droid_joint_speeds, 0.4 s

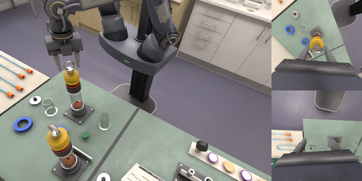R joints -26 27 -12 101 -16 59 8, 443 -130 242, 0 0 -100, -29 96 0, 74. L joints -28 44 -11 62 -11 81 85, 558 70 317, 0 0 -100, -90 44 0, 55. Torso joints 572. Camera 824 531 762, -58 -34 -74, -61 78 12

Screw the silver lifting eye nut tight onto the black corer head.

[0.00, 0.00, 0.00, 0.00, 0.00, 0.00, 0.00, 0.33, -0.24, 0.05, -0.48, 0.00, 0.34, -0.02, 2.04, 0.86, 0.000]
